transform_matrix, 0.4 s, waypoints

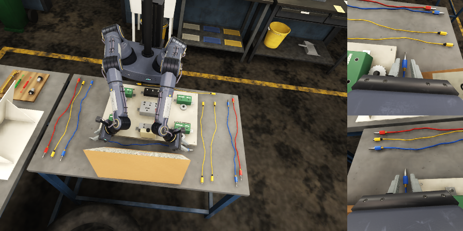R 659 -115 24, 10 -70 -71, -99 -15 0, 28. L 605 390 24, -7 70 -71, 99 11 0, 28. Base. Camera 1171 311 1108, -57 -2 -82, -19 98 10
right matrix: 0.103 -0.989 0.104 0.659 -0.699 -0.146 -0.700 -0.115 0.708 0.000 -0.706 0.024; gripper: 0.028
left matrix: -0.077 0.994 -0.073 0.605 0.703 0.107 0.703 0.390 0.707 0.003 -0.707 0.024; gripper: 0.028
base: 0.000 0.000 0.000

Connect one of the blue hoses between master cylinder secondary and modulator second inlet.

right matrix: 0.102 -0.989 0.105 0.660 -0.699 -0.146 -0.700 -0.114 0.708 -0.002 -0.706 -0.004
left matrix: -0.073 0.994 -0.078 0.604 0.704 0.107 0.702 0.391 0.706 -0.003 -0.708 -0.005
